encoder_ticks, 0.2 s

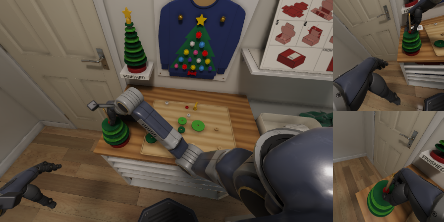R joints -13 35 -19 91 10 -81 38, 530 70 163, -3 39 -92, 100 9 0, 9, tips 16 29 124, 16 61 126, 7 45 65, -10 42 57, -22 41 52. L joints -63 -45 89 134 61 -81 14, 332 272 167, 0 -26 -97, -100 0 0, 96, tips 15 12 123, 21 -106 124, 4 -106 125, -13 -107 122, -28 -104 102. Torso joints 619. Base. Head -22 50. Camera 104 -27 656, 60 -24 -77, -37 -93 0
1897,2450,1830,3084,2166,1121,2484,9,16,29,124,16,61,126,7,45,65,-10,42,57,-22,41,52,1332,1541,3066,3576,2743,1129,2205,96,15,12,123,21,-106,124,4,-106,125,-13,-107,122,-28,-104,102,619,0,0,2048,1798,2617

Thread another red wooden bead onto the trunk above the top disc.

1902,2451,1833,3091,2170,1113,2479,11,16,27,124,16,63,126,7,44,65,-10,41,57,-21,41,52,1332,1541,3066,3577,2743,1129,2205,96,15,12,123,21,-106,124,4,-106,125,-13,-107,122,-28,-104,102,619,0,0,2048,1798,2617
